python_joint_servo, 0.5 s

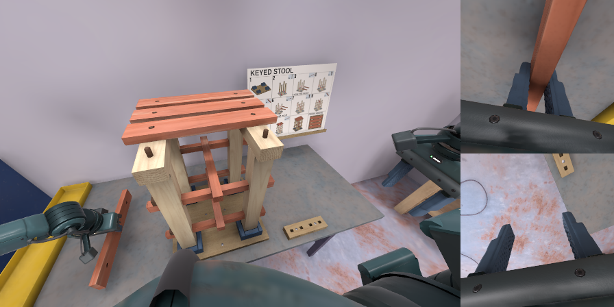R joints 87 118 -67 137 106 -103 -56, 200 -429 350, 0 -1 -100, 97 -24 0, 61. L joints 75 63 -109 108 -124 52 -122, 444 309 79, 30 0 -96, 3 100 1, 18. Torso joints 395. Base. Head -15 41. Camera 111 -22 631, 73 -20 -65, -26 -97 0
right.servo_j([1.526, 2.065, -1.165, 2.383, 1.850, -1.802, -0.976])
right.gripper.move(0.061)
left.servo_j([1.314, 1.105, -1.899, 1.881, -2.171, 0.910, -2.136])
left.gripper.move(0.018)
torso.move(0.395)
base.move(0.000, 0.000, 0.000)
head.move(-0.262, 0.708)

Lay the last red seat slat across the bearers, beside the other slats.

right.servo_j([1.527, 2.065, -1.163, 2.382, 1.852, -1.804, -0.976])
left.servo_j([1.473, 1.267, -1.820, 2.107, -2.017, 1.016, -1.979])
left.gripper.move(0.001)
head.move(-0.261, 0.708)
